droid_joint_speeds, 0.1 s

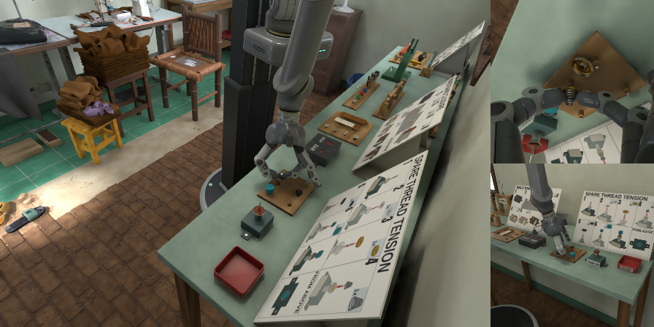R joints 28 43 -10 132 -26 -15 -56, 413 -272 39, 23 -17 -96, 57 82 -1, 15, tips 0 -23 158, 30 106 171, 0 16 160, -30 106 171. Torso joints 866. Camera 825 -748 603, -59 48 -65, 58 81 8

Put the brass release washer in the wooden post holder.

[-0.04, 0.05, -0.02, -0.01, 0.04, -0.05, 0.01, 1.00, 0.000, 0.000, 0.000, 0.000, 0.000, 0.000, 0.000, 0.000, 0.000, 0.000, 0.000, 0.000, 0.000]
